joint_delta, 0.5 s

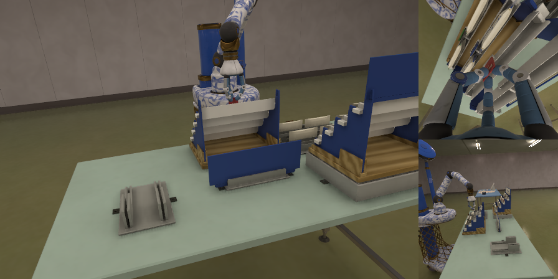R joints -33 31 -61 108 34 58 -48, 482 -106 227, 5 0 -100, 99 10 5, 10, tips 0 -8 146, 14 8 147, -13 8 148. Torso joints 522. Base. Camera 1552 -500 492, -90 24 -36, 28 96 -7

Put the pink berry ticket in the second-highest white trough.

R529541512510554470518490t500505498i500496499m501496499
